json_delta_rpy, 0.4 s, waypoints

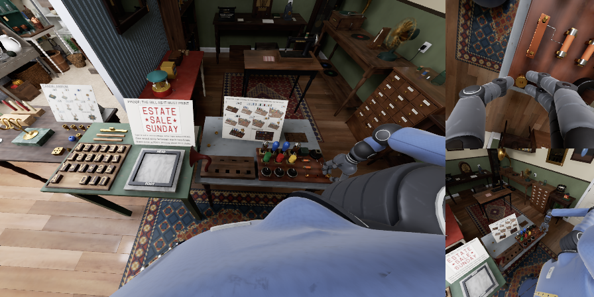R 260 -755 71, 0 0 -100, 99 -12 0, 22, tips 0 -23 176, 15 21 178, -15 22 178. Base. Head -20 54. Camera 119 -36 877, 55 -19 -81, -34 -94 -1

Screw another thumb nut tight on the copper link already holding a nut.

{"arm": {"position": {"x": 0.8, "y": -2.6, "z": 0.4}, "rotation": {"roll": 0.1, "pitch": 0.0, "yaw": 45.8}, "thumb": {"thumb_x": 0.0, "thumb_y": -0.2, "thumb_z": 0.0}, "index": {"index_x": 0.0, "index_y": -0.7, "index_z": -0.2}, "middle": {"middle_x": 0.0, "middle_y": -0.4, "middle_z": -0.1}}, "base": {"forward": 0.1, "left": 0.0, "turn_left": 0.0}}
